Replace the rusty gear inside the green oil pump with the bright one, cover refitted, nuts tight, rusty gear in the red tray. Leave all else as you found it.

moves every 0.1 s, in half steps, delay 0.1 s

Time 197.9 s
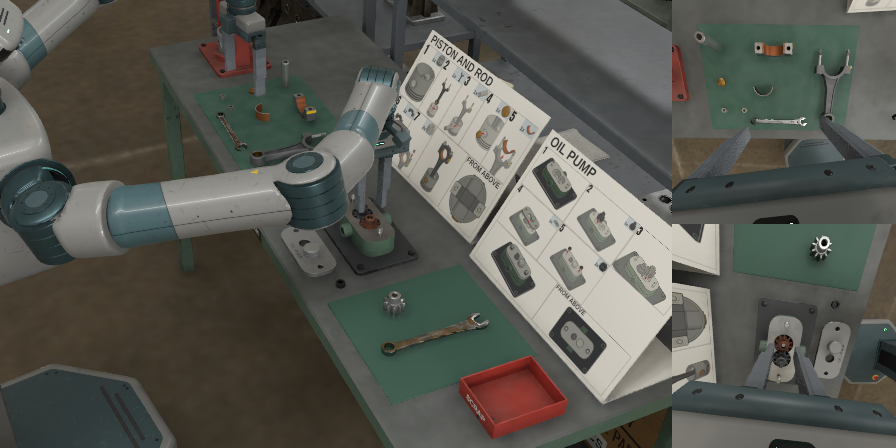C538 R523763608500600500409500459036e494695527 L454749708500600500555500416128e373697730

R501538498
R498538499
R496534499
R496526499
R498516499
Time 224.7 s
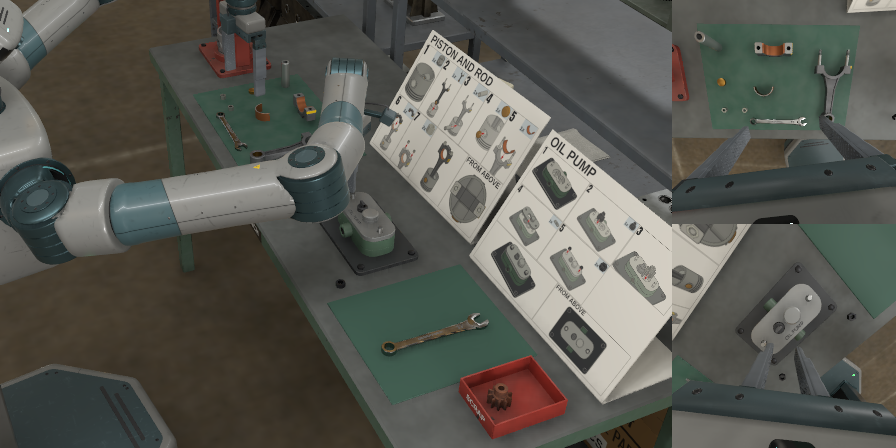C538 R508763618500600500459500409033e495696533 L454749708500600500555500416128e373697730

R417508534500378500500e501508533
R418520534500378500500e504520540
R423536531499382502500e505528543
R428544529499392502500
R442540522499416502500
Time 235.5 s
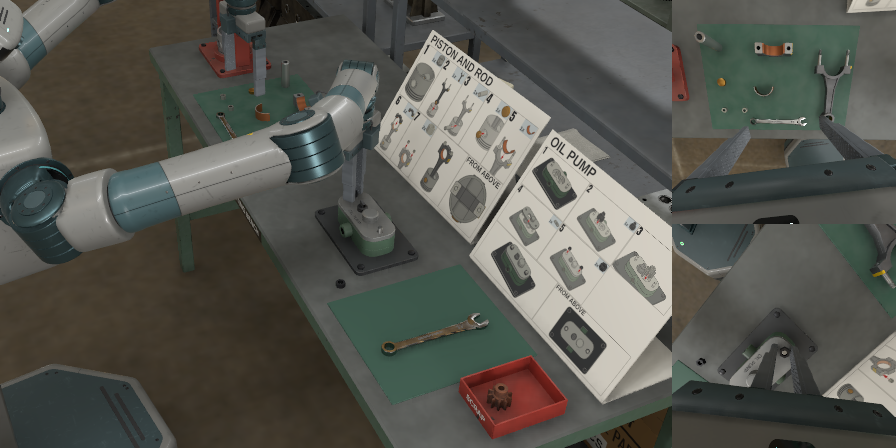C538 R515769626500600500541500591024e492687545 L454749708500600500555500416128e373697730

R499498498500362500500
R499498498500362500500e505520503
R499498498500362500500
R498498499500362500500
R498496499500360500500
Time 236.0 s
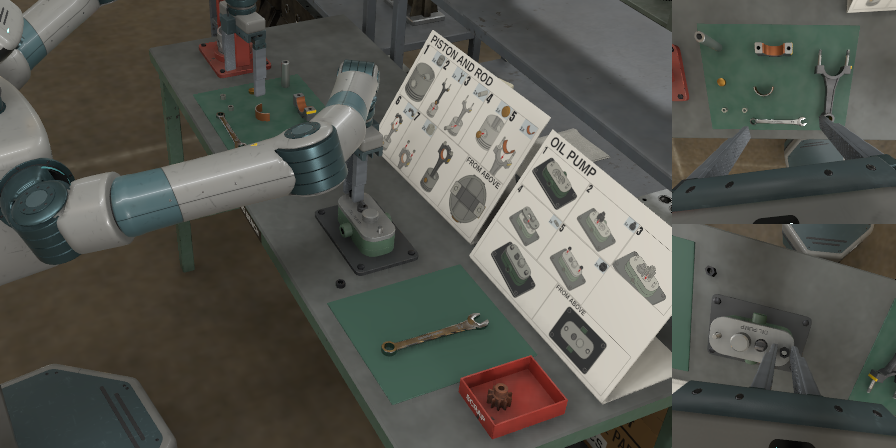C538 R515769626500600500442500581024e493692544 L454749708500600500555500416128e373697730

R498498499500360500500
R498498499500362500500e504520501
R498498499500362500500
R498498499500362500500
R498498499500362500500
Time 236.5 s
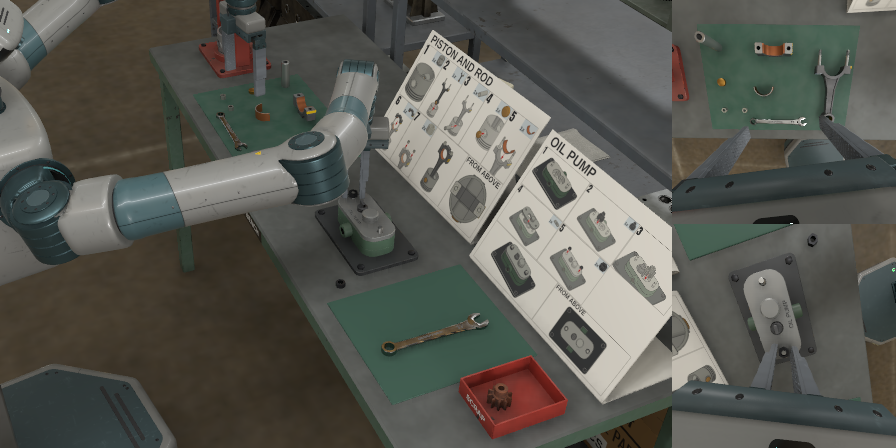C538 R515769626500600500402500480024e495697543 L454749708500600500555500416128e373697730

R499498498500362500500e503514505
R499498498500362500500
R498498499500360500500
R498498499500360500500
R498498499500362500500
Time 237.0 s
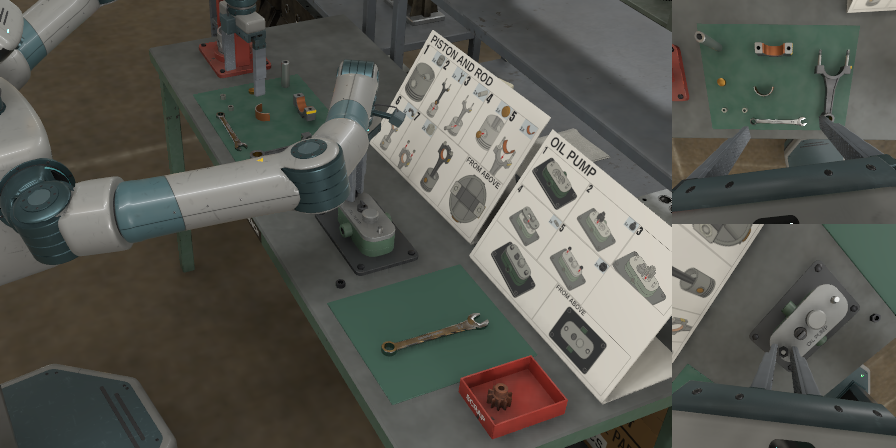C538 R515769626500600500458500409024e495699543 L454749708500600500555500416128e373697730

R499498498500362500500e502512507
R498498499500372500500
R498498499500392500500
R498498499500424500500
R499498498499458498500
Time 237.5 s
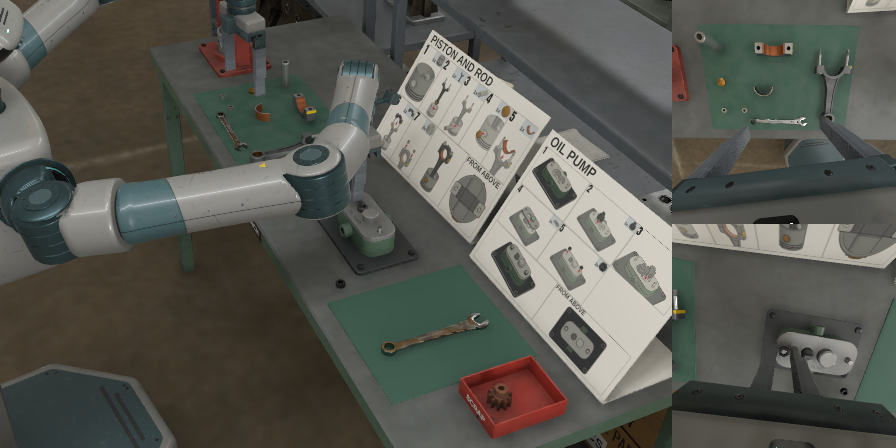C538 R515769626500600500553501415024e496702542 L454749708500600500555500416128e373697730

R499498498
hold
R498498499500500500476
hold
R498498499
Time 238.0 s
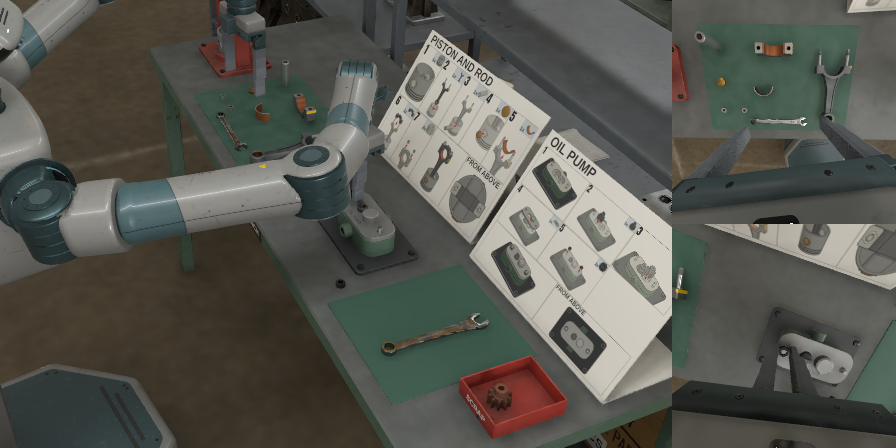C538 R515769626500600500559500419016e496702543 L454749709500600500555500416128e373697730

hold
R499498498500526500500
R499498498500570500500
R499498498500610500500e498494506
R499498498500630500500
R499498498500636500500
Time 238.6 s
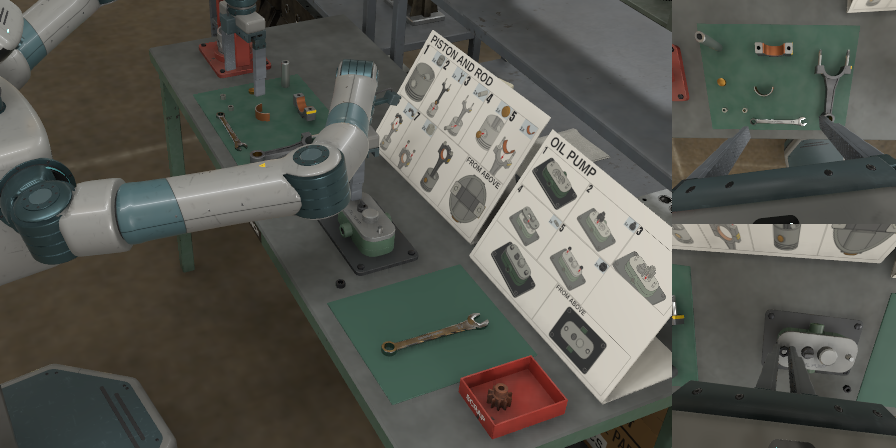C538 R515769626500600500529500404016e496701543 L454749709500600500555500416128e373697730

R499498498500638500500e497486505
R499498498502640501500
R499498498500640500500
R499498498500640500500
R499498496500638500500e497486505
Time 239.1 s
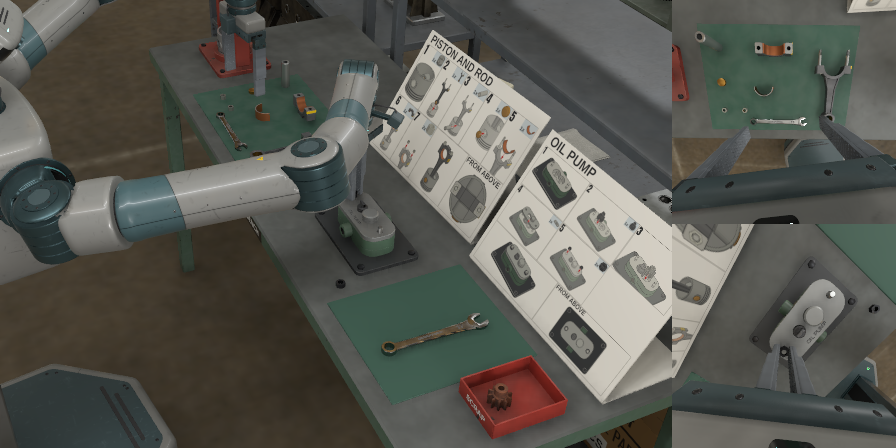C538 R515769626500600500426500433016e495698543 L454749709500600500555500416128e373697730

R499498496501638498500
R499498496501638498500
R499498496500640500500
R497498495500640500500
R497498495500638500500e495482509
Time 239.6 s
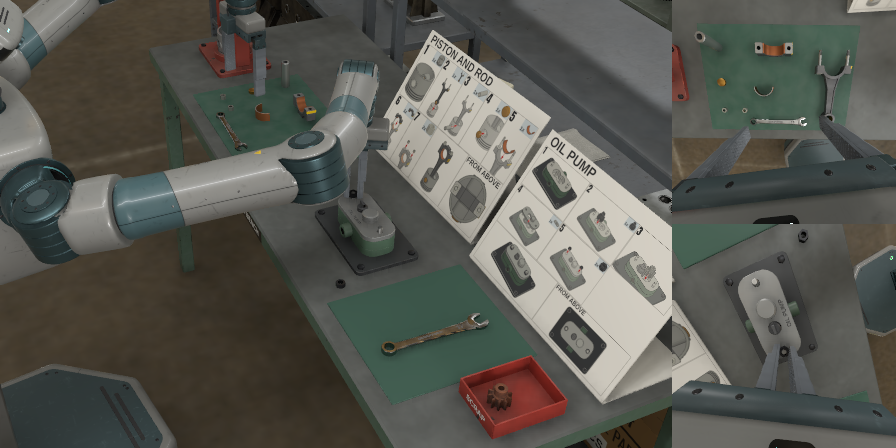C538 R515769626500600500405500531016e494695543 L454749709500600500555500416128e373697730

R497498497500638500500
R497498497500638500500
R497498497500640500500
R497498497500638500500
R497498497500638500500e493478513
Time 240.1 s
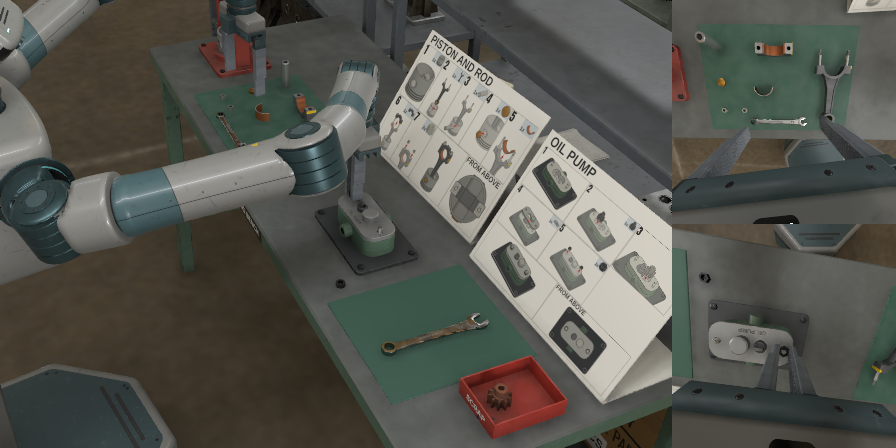C538 R516769626500600501479500598016e493691544 L454749709500600500555500416128e373697730

R497498497500638500500
R497498497500640500500
R497498497499640502500
R497498497499638502500
R497498497500632500500e490476516
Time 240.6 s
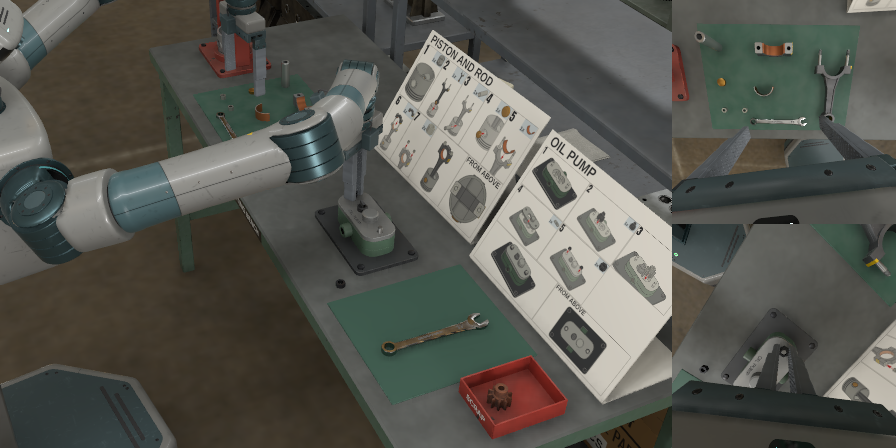C538 R515769626500600500574500568016e491685545 L454749709500600500555500416128e373697730

R496498499500620500500
R498498499500592500500
R498498499500554500500
hold
hold
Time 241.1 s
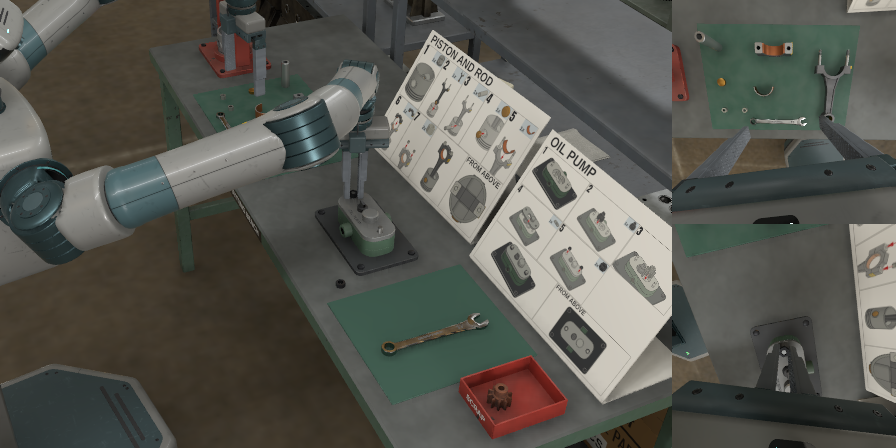C538 R515769626500600500600500505016e490682546 L454749708500600500555500416128e373697730

hold
hold
R498498499500500500510
R498498499500500500508
hold
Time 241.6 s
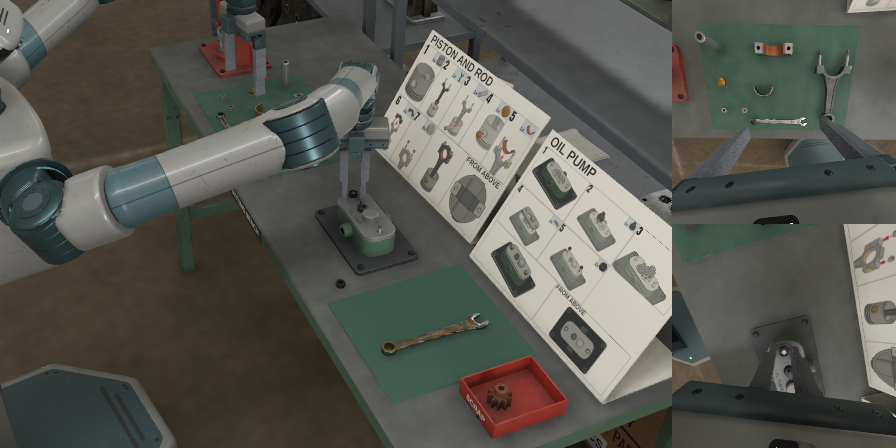C538 R515769626500600500600500502026e490681546 L454749708500600500555500416128e373697730

hold
R499498498500474500500
R499498498500430500500
R499498498500390500500
R499498498500370500500
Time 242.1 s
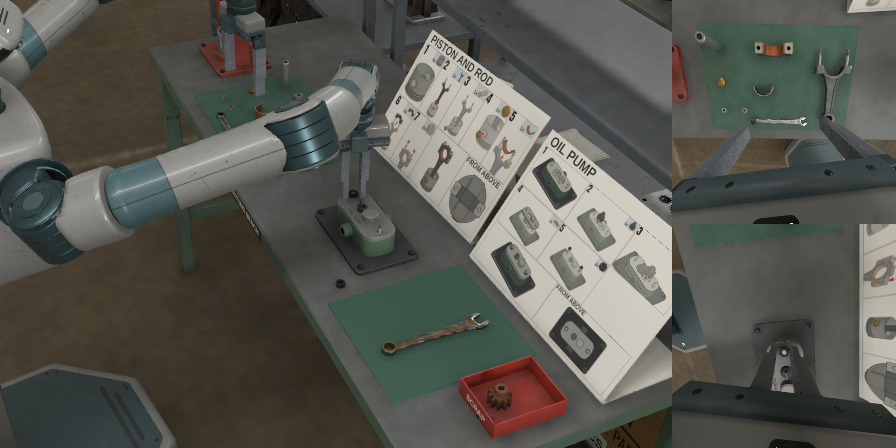C538 R515769626500600500597500526024e490682546 L454749709500600500555500416128e373697730

R499498498500364500500
R498498499500362500500e508526500
R498498499500362500500
R498498499500360500500
R499498498500360500500
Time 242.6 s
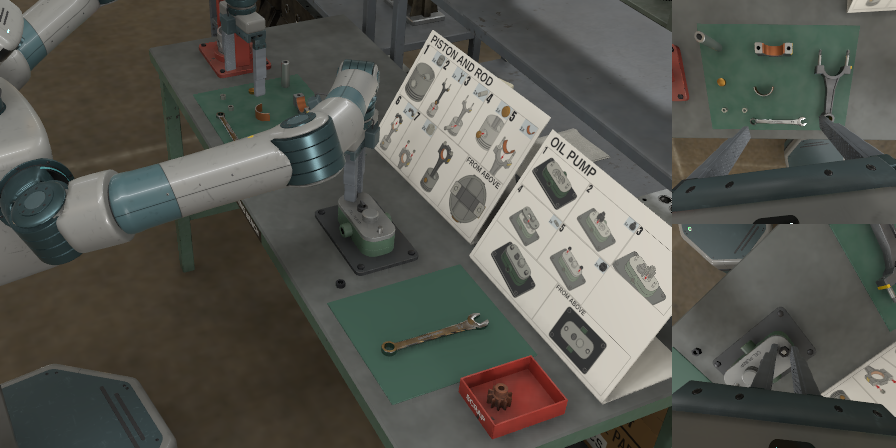C538 R515769626500600500528500596024e492688544 L454749709500600500555500416128e373697730

R499498498500362500500
R498498499500362500500e505520503
R498500499500362500500
R498498499500362500500
R498498499500362500500
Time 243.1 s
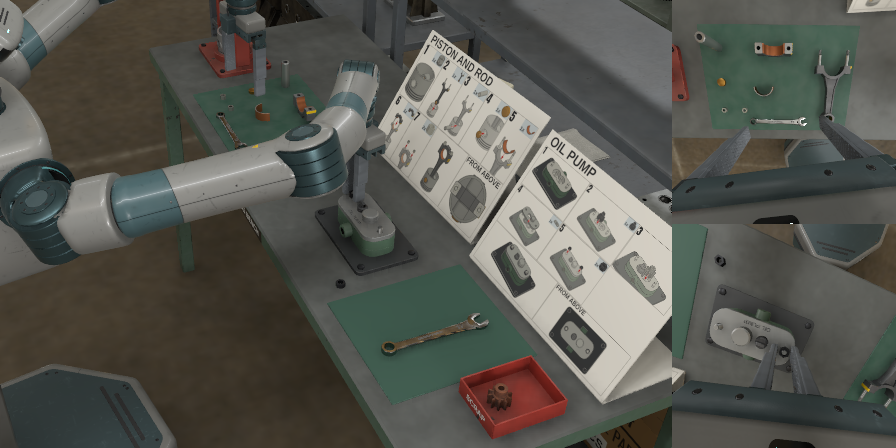C538 R515769626500600500424500565024e494693543 L454749709500600500555500416128e373697730

R498498499500362500500
R498498499500360500500e503516503
R498498499500360500500
R498498499500362500500
R499498498500362500500
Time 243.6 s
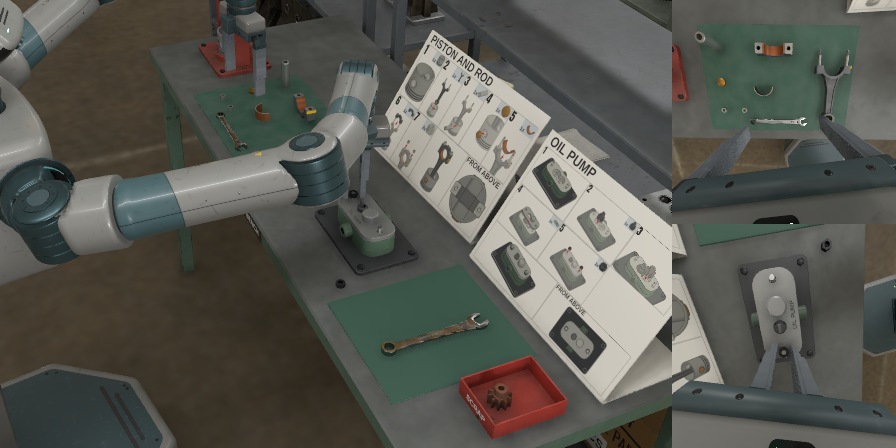C538 R515769626500600500406500467024e495697543 L454749708500600500555500416128e373697730

R499498498500362500500
R499500498500362500500e503516505
R498498499500362500500
R498498499500362500500
R498498499500360500500
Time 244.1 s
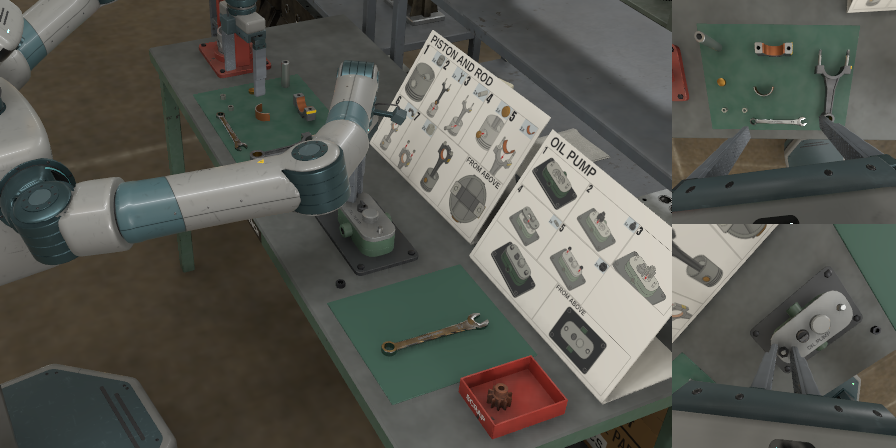C538 R515769626500600500480500402024e496700543 L454749709500600500555500416128e373697730

R498498499500372500500
R498498499500392500500e501508504
R498498499498424499500
R499498498498458499500
hold
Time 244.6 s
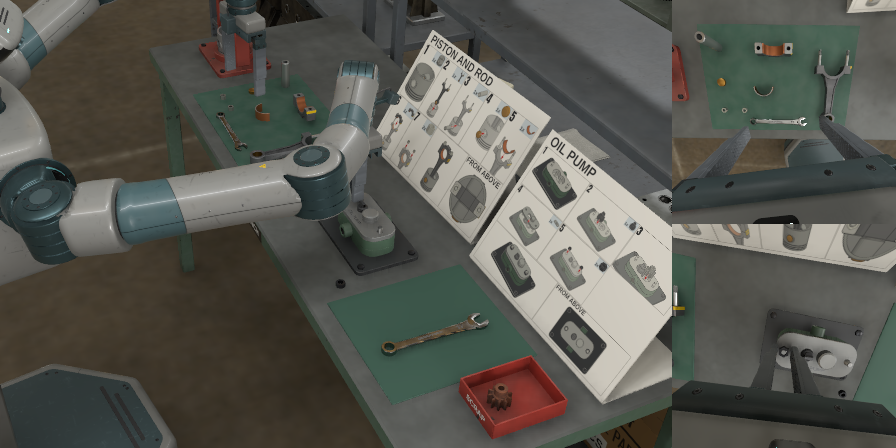C538 R515769626500600500551500414024e496702543 L454749708500600500555500416128e373697730

hold
R498498499500500500476
hold
hold
hold
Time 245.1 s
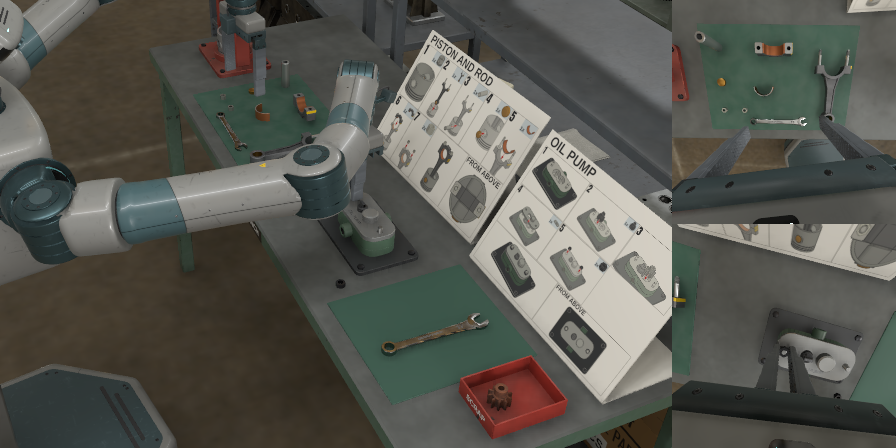C538 R515769626500600500552500415016e496702543 L454749709500600500555500416128e373697730

R499498498501526498500
R499498498501570498500
R499498498500610500500
R499498498500630500500e497490503
R499498498500636500500
R499498498500638500500
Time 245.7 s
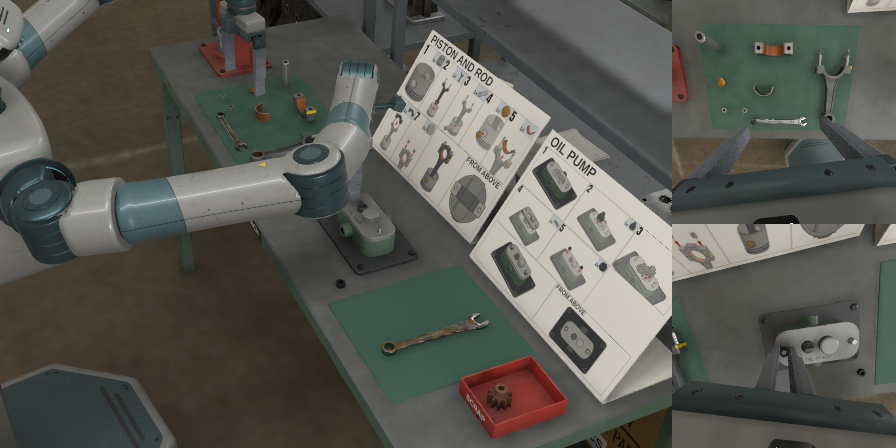C538 R515769626500600500502500400016e496701543 L454749709500600500555500416128e373697730

R499498498500640500500
R499498498501640498500e497486505
R499498498501638498500
R499498498500638500500
R499498498500638500500
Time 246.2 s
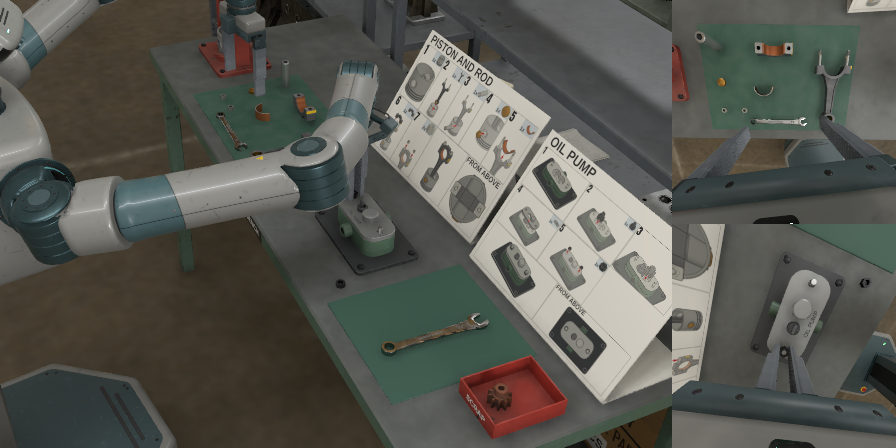C538 R515769626500600500415500448016e495698543 L454749709500600500555500416128e373697730

R499498498500638500500e496484507
R499498498500638500500
R499498498500640500500
R497498497500640500500
R497498497500640500500
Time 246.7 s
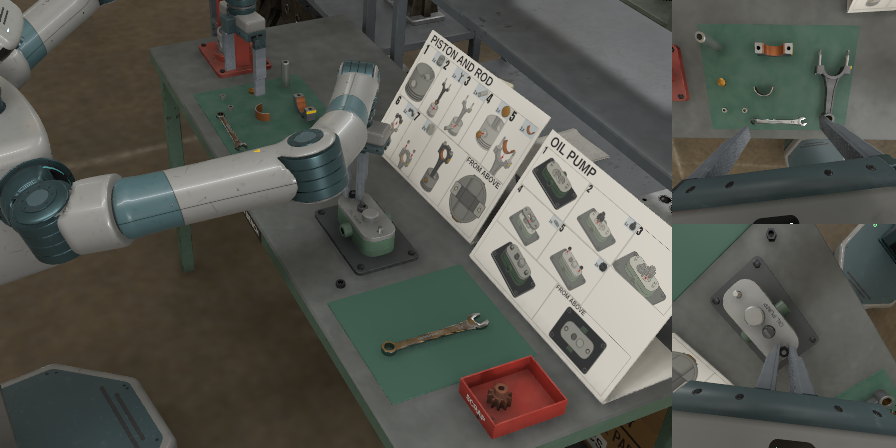C538 R515769626500600500412500547016e494694543 L454749709500600500555500416128e373697730

R497498497500638500500e494480513
R497498497500638500500
R497498497500638500500
R497498497500638500500
R497498497500638500500
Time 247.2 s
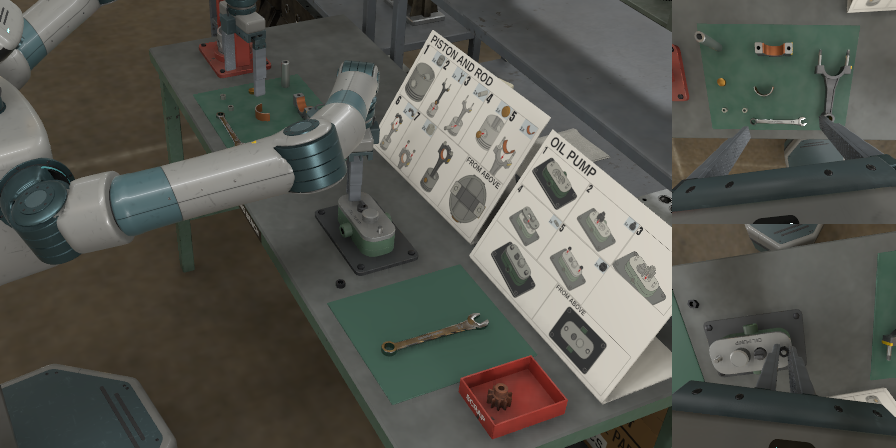C538 R515769626500600501496499600016e493690544 L454749709500600500555500416128e373697730

R497498497500638500500
R497498497500638500500e492476516
R497498497500640500500
R499498498499628502500
R499498498499608502500
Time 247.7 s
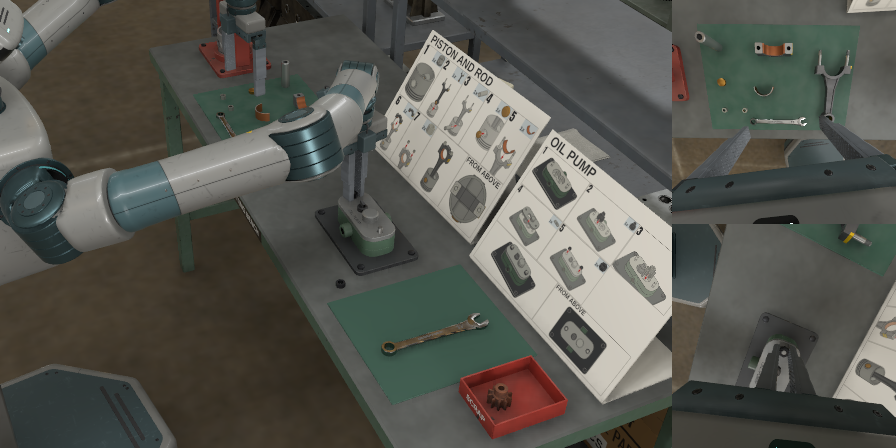C538 R515769626501600500584499554016e491685545 L454749709500600500555500416128e373697730

R499498498500576500500
R499498498500542500500
R499498498500518500500
hold
hold
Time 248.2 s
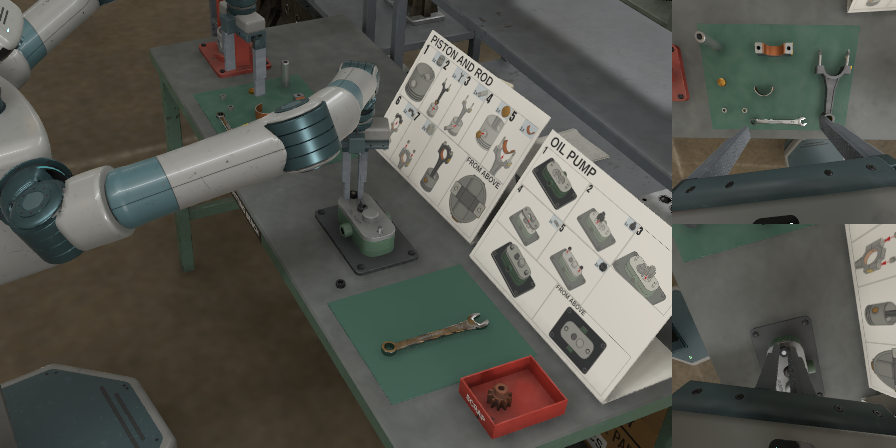C538 R515769626500600500600500503016e490682546 L454749709500600500555500416128e373697730

hold
R499498498500500500510
R499498498500500500508
hold
hold
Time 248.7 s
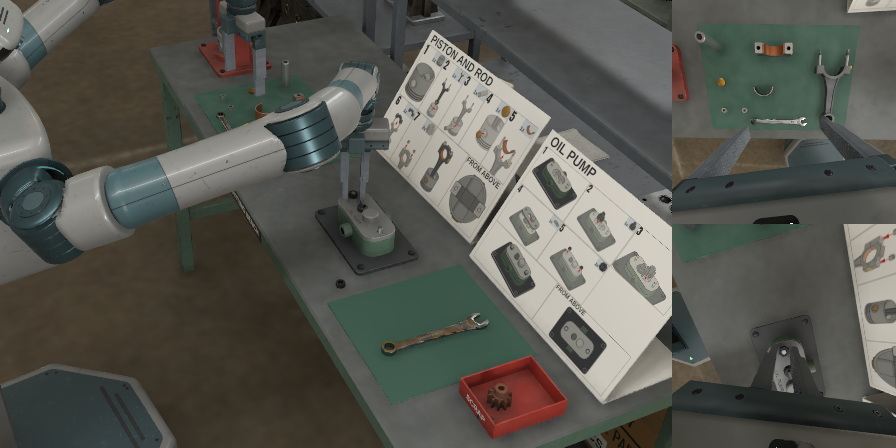C538 R515769626500600500600500502024e490682546 L454749708500600500555500416128e373697730

R498498499500474500500
R498498499500430500500
R498498499500390500500
R498498499500370500500
R498498499500362500500e508524502
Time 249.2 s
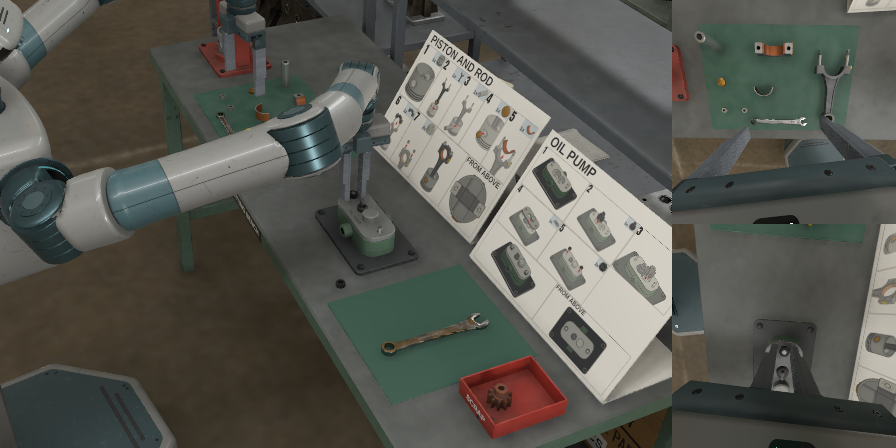C538 R515769626500600500590500543024e491685545 L454749708500600500555500416128e373697730

R496498499500362500500
R498496499501362498500
R498498499501362498500
R499498498500362500500
R499498498500360500500
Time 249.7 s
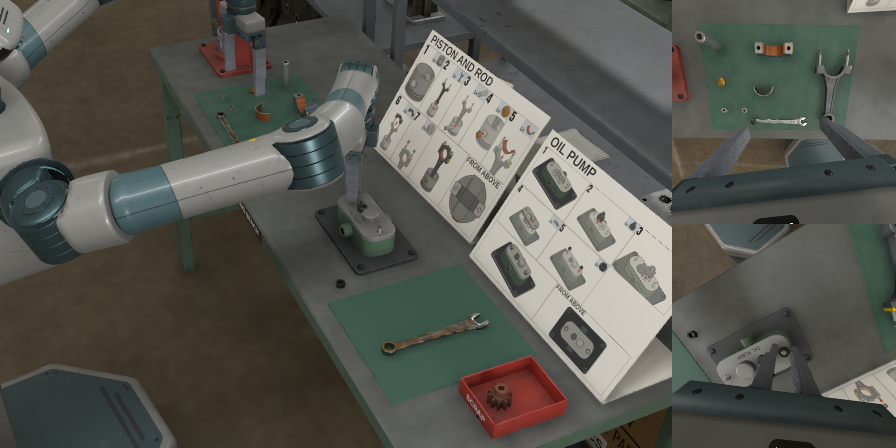C538 R515769626500600500498500600024e493691544 L454749708500600500555500416128e373697730

R499498498500360500500e505520503
R498498499500360500500
R498498499500362500500
R498498499500362500500
R498500499500362500500
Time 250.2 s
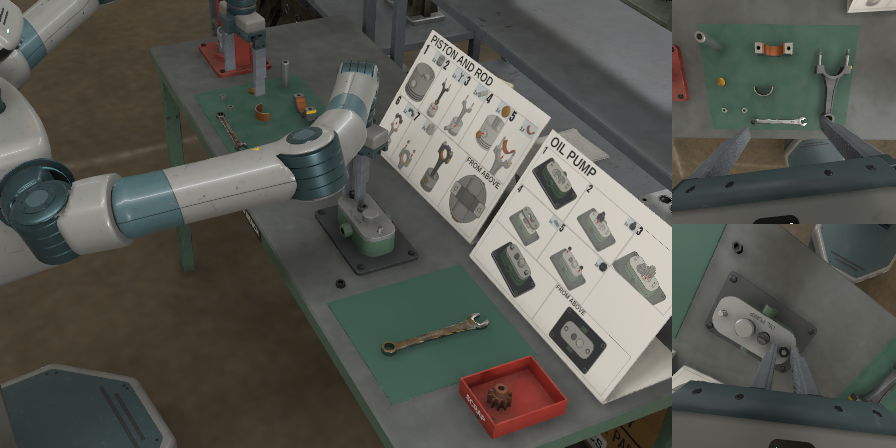C538 R515769626500600500418500557024e494694543 L454749709500600500555500416128e373697730

R498498499500362500500e503518503
R498500499500362500500
R499498498500362500500
R499498498500362500500
R499498498500362500500e503514505
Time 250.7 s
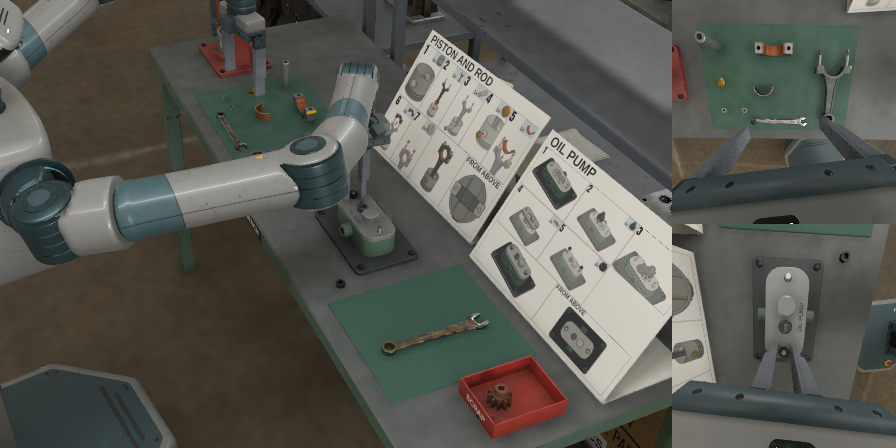C538 R515769626500600500409500458024e495698543 L454749708500600500555500416128e373697730

R498498499500362500500
R498498499500360500500
R498498499500360500500
R498498499500362500500
R498498499500374500500e501510504
